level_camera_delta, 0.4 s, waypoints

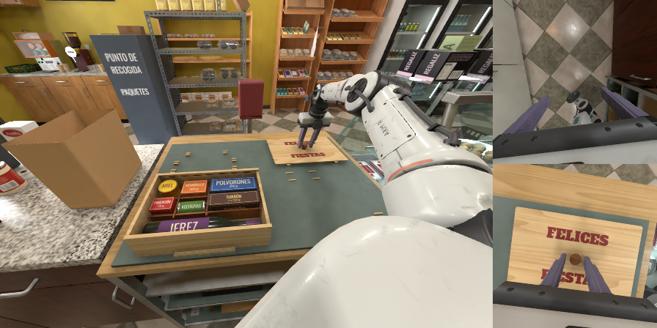R 287 421 689, -1 98 18, 100 0 9, 45. L -451 382 -273, 0 100 0, -18 0 98, 128. Base. Head -40 38. Camera 475, 0 62 79, 100 0 0

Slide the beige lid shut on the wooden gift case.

R500504500501501501455 B500500500
